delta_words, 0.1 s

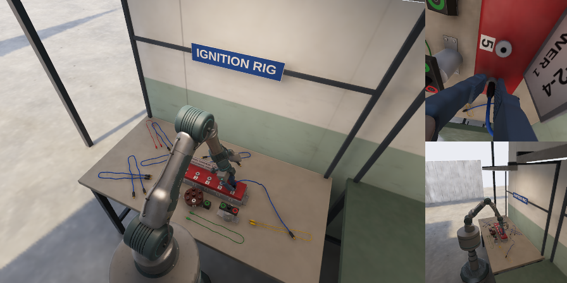R 130 1075 720, 37 92 -12, 43 -6 90, 20. Base. Camera 1179, 1 71 70, 100 -2 0

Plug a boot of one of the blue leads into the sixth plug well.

R left 2 up 13 away 1 tipaway 0
